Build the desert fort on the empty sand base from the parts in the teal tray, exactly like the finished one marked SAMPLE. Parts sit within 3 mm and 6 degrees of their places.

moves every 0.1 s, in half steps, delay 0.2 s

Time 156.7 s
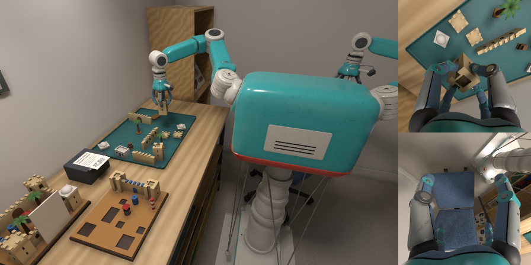C533 R671595488501600500404501526126t500427623i572500623m500572623r428500623e728556447 L455617489500600500497500400028t500521624i522500623m500479623r476500623e519550525

L465478371498508500500t500485493i487502494m499514493r518502492
L463482372500508500500t500487494i489502496m499512495r516502494
L461484372500508500500t500488495i492502497m498509496r513502495
L463488372500508500500i492502497m498509497r513502495
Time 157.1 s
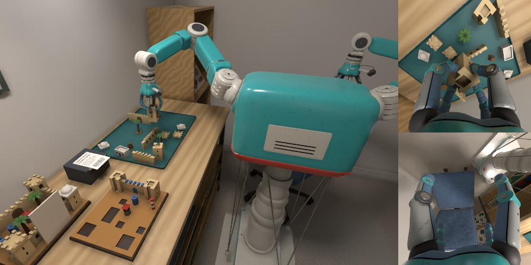C533 R671595488501600500404501526126t500427623i572500623m500572623r428500623e728556447 L448612462500600499492499400028t500521624i522500622m500480622r476500623e498544516

L465492371498508500500i492502497m498509497r513502495
L465496371498508500500i492502497m498509497r513502495
L463498372498508502500t500487495i491502497m498510496r514503495
L463500372500508502500i491502497m498510496r514503495
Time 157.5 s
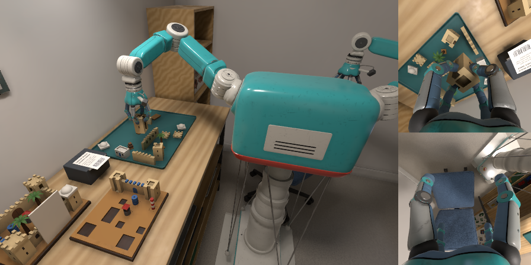C533 R671595488501600500404501526126t500427623i572500623m500572623r428500623e728556447 L440610434501600499486499401028t500521624i522500623m500479623r476500623e476543500

L465504371500508500500t500486494i489503495m498512495r516503493
L465508371500508500500i488503495m498513495r517503493
L465512371498508500500t500485493i486503494m498514494r518503492
L465518371498508502500i487503495m498514494r518503492
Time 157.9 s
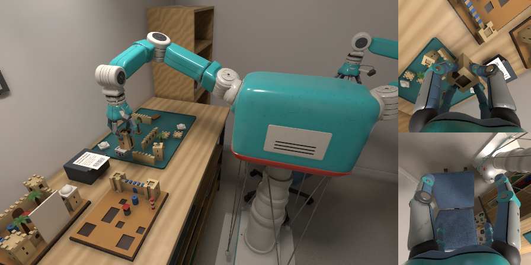C533 R671595488501600500404501526126t500427623i572500623m500572623r428500623e728556447 L433611406501600499480499402028t500521624i522500622m500479623r476500623e459549478

L466524375500508502500i487503495m498514494r518503492
L469534387500508502500i487503495m497513494r518503492
L474542405i487503495m497513494r518503492
L482542438498504502500i488503495m497513494r519503492
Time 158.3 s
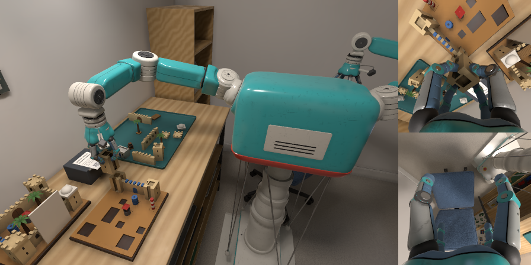C533 R671595488501600500404501526126t500427623i572500623m500572623r428500623e728556447 L426615379501600499473499404028t500521624i522500622m500480623r476500623e450560452

L490534467i488503495m497513494r519503492
L495520491t500486494i490503496m497510496r516503493
L500506498t500488495i493503497m497507497r513503495
L500498500i493503497m497507497r514503494
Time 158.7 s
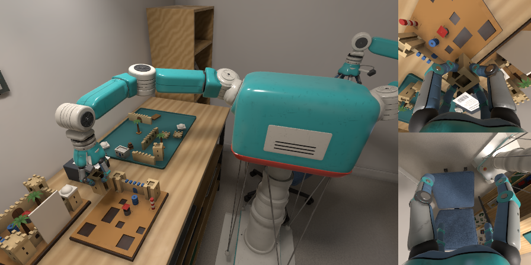C533 R671595488501600500404501527126t500427623i572500623m500572623r428500623e728556447 L423624367501600498471499404028t500521624i522500623m500480623r477500623e451568436

Li493503497m497507497r514504494
Li492503497m497508497r514504494
Li492503497m497508497r514504494
Li492504497m497508497r514504494
Li492504497m497507497r514504494
L500498502i492504497m497507497r515504494
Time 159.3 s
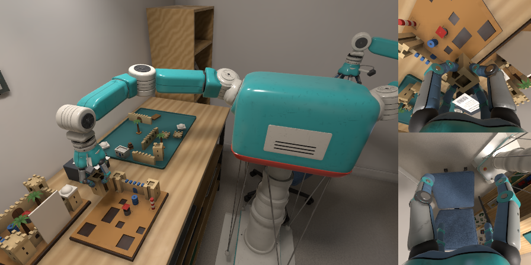C533 R671595488501600500404501527126t500427623i572500623m500572623r428500623e728556447 L423624367500600498471498404028t500521624i523500623m500479623r476500623e451568436

Lt499487494i493504497m497507497r515504494
Li493504497m497507497r515504494
Li493504497m497507497r515504494
Lt499488495i492504498m497507498r515504494 B496500500
Li492504498m497507498r515504494 B483500500
Li492504498m497507498r515504494 B468500500
